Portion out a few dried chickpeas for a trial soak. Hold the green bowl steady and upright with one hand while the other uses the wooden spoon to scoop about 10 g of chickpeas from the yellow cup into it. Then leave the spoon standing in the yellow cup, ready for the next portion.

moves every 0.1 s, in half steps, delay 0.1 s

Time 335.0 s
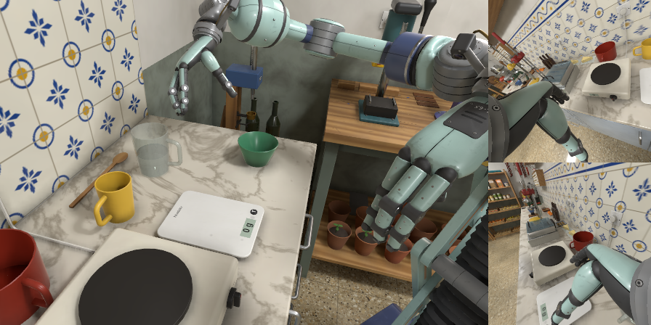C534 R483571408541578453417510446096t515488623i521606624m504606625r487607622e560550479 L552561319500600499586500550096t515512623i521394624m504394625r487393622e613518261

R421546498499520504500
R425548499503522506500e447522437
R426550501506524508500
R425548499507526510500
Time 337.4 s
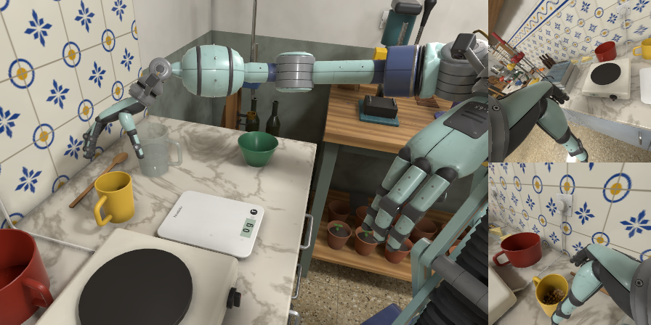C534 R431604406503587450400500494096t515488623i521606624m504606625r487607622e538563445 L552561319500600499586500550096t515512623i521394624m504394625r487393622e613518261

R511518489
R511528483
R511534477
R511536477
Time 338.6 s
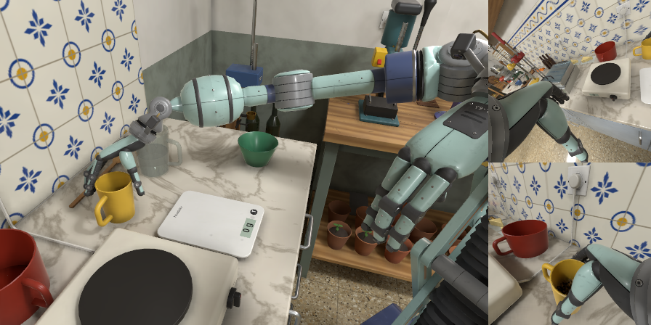C534 R432623395503587450400500494096t515488623i521606624m504606625r487607622e537571438 L552561319500600499586500550096t515512623i521394624m504394625r487393622e613518261

Rt500503501i500497501m500496500r500496500
Rt500505501i500495501m500495500r500495500
Rm500495500r500495500
Rt500504500i500501500m500495500r500495500
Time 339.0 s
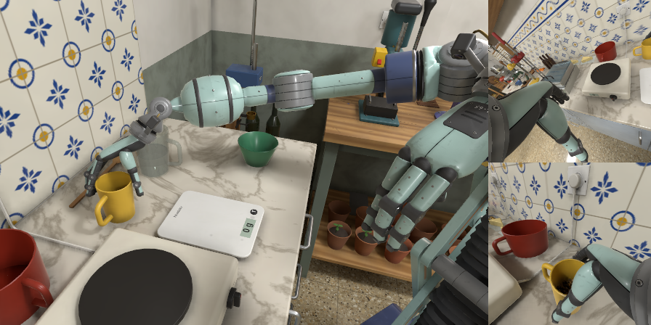C534 R432623395503587450400500494095t515492624i521602625m504602625r488602622e537571437 L552561319500600499586500550096t515512623i521394624m504394625r487393622e613518261

Rt500506500i500502500m500495500r500495500
Rt500506500m500495500r500495500
Rt500506500m500495500r500495500
Rt500506500m500495500r500495500
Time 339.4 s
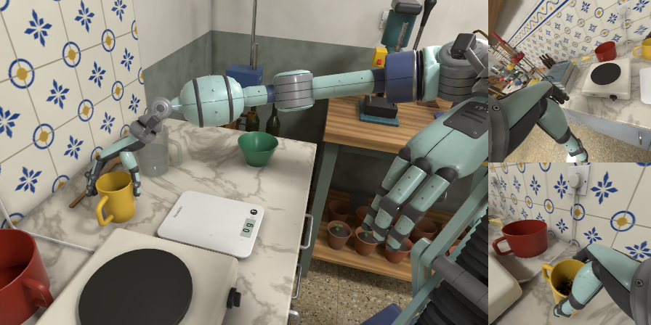C534 R432623395503587450400500494086t515499624i521604625m504596625r488596622e537571437 L552561319500600499586500550096t515512623i521394624m504394625r487393622e613518261

Rt500501500m500495500r500495500
Rm500495500r500495500
Rm500495500r500495500
Rm500495500r500495500
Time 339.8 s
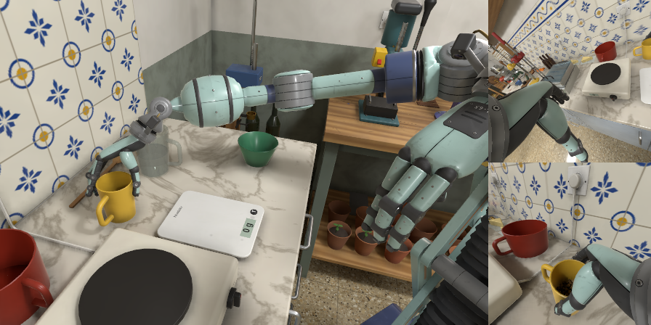C534 R432623395503587450400500494081t515500624i521603625m504590625r488589622e537571437 L552561319500600499586500550096t515512623i521394624m504394625r487393622e613518261

Rt500503500m499500500r500503500
Rt500512501i500496501m500499500
Rt500520500i500491502m500496499
Rt501523499i500489502m501492499
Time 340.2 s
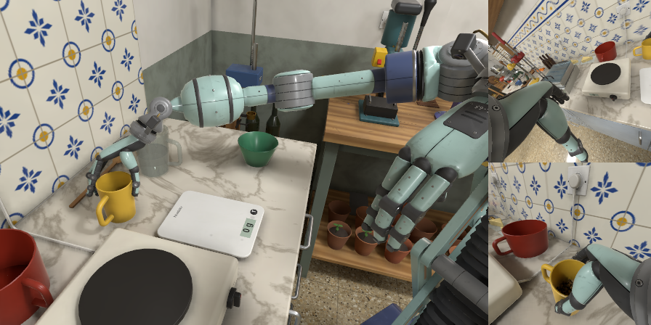C534 R432623395503587450400500494077t515503624i521601626m504590625r488591622e538571438 L552561319500600499586500550096t515512623i521394624m504394625r487393622e613518261

Rt501520499m500490499
Rt501521499i500491502m500487499r500497500
hold
Rr500498500
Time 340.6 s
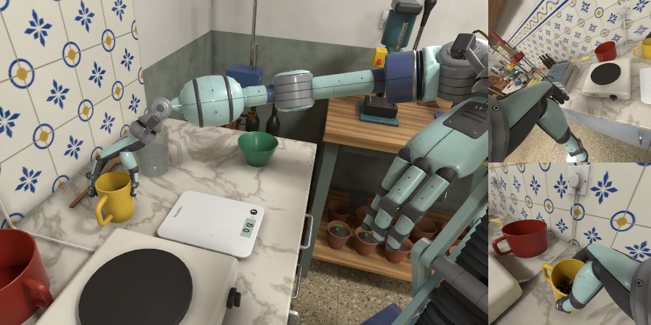C534 R432623395503587450400500494072t515506624i521597626m504589625r488590622e537571437 L552561319500600499586500550096t515512623i521394624m504394625r487393622e613518261

hold
R513484501
R511468500
R511452503
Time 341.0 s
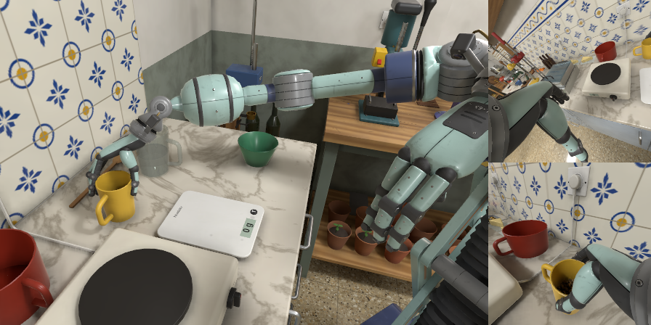C534 R432621395503587450400500494072t515505624i521597627m504589625r488589622e538571438 L552561319500600499586500550096t515512623i521394624m504394625r487393622e613518261

R513438504e487468485
R521438515501504501500
R537448525501506501500
R554468539500508500500
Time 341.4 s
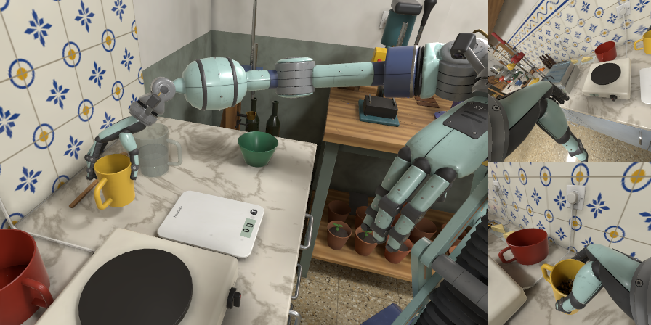C534 R434610396502587451400500496072t515505624i521597627m504589625r488589622e539566445 L552561319500600499586500550096t515512623i521394624m504394625r487393622e613517261

R567478549499510501500
R575482552499512501500
R583486550499512499500
R584488546499512499500
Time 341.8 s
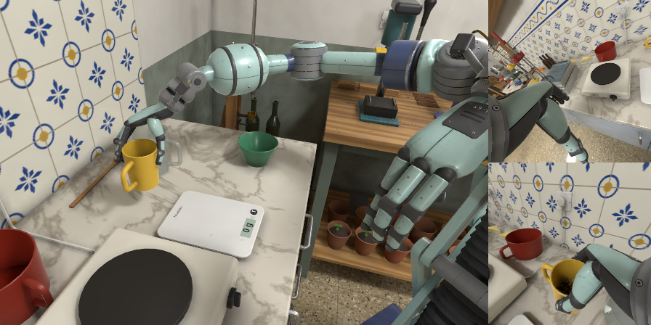C534 R448606407497587451400499504072t515505624i521597627m504589625r488589622e550562466 L552561320500600499586500550096t515512623i521394624m504394625r487393622e613518261

R587492543500512500500t500522498i499493501m501489499
R588494542500512500500
R588496539500514500500
R591500536500514500500
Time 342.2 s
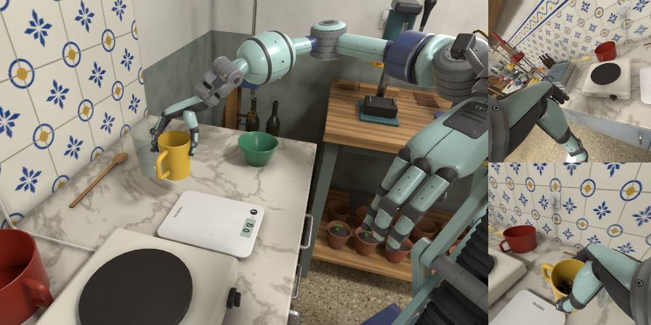C534 R467605416492587451401499514071t515506624i520596627m504589625r488589622e564552482 L552561319500600499586500550096t515512623i521394624m504394625r487393622e613518261

R591504530499512499500
R591508527499512499500e538474521
R591512525501514499500
R592516520500514500500
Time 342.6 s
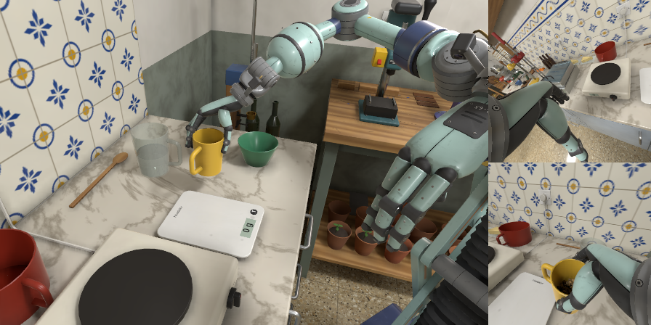C534 R486606422488587452403499524071t515506624i520596627m504589625r488589622e579540491 L552561319500600499586500550096t515512623i521394624m504394625r487393622e613518261

R592518520499514499500
R586520518499512499500
R577524516500510500500
R555528512500508500500
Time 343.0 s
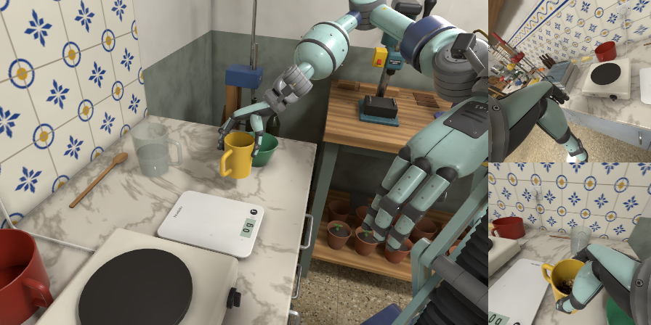C534 R505611426483587453406500534071t515506624i520596627m504589625r488589622e591533495 L552561319500600499586500550096t515512623i521394624m504394625r487393622e613518261

R530530507
R513532504
R504534504501500499500
R503530503i500495501m500488499
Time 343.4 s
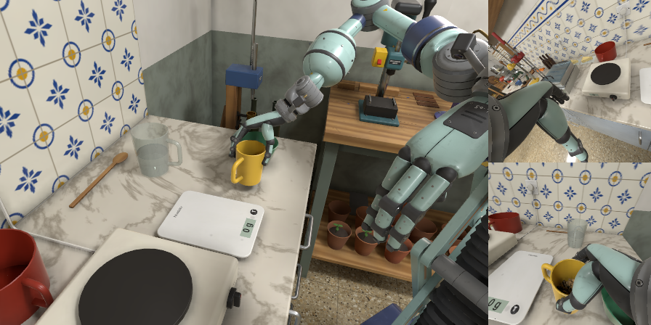C534 R510617427482587454407500537071t515506624i520596627m504589625r488589622e593534496 L552561319500600499586500550096t515512623i521394624m504394625r487393622e613518261

R504524501
R503516500t500511500i500498501m500494500
Rt500499500i500499500m501500500
R503500503i500499500r500501500
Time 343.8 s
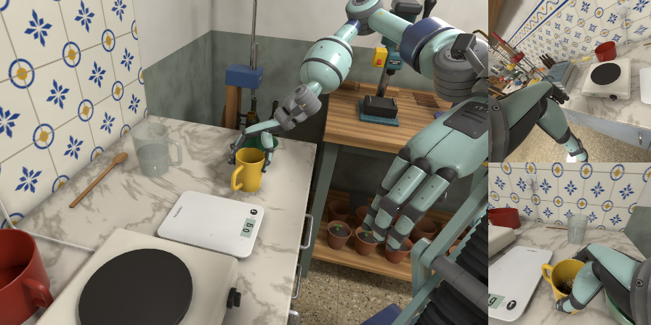C534 R511623427482587454407500537074t515505624i521599626m504589626r488589622e591536495 L552561319500600499586500550096t515512623i521394624m504394625r487393622e613518261

Rm500501500
Rt500501500i500501500m500501500r500502500
Ri500501500m500501500r500502500
Rt500496500i500504499m500506500r500506500
